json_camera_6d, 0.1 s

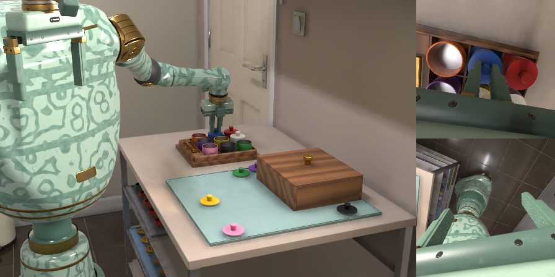R -255 -87 868, 1 95 32, -57 27 -77, 110. L 27 -34 1981, -6 84 54, 95 -12 29, 15. Base. Camera 670, -1 -95 -32
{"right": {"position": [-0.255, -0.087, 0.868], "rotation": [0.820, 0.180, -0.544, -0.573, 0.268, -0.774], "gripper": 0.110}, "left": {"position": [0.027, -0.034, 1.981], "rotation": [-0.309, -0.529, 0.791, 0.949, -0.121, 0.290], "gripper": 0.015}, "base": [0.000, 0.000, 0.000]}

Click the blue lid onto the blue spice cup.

{"right": {"position": [-0.252, -0.089, 0.871], "rotation": [0.820, 0.180, -0.544, -0.573, 0.265, -0.776], "gripper": 0.110}, "left": {"position": [0.026, -0.034, 1.983], "rotation": [-0.311, -0.517, 0.797, 0.949, -0.118, 0.293], "gripper": 0.008}, "base": [0.000, 0.000, 0.000]}
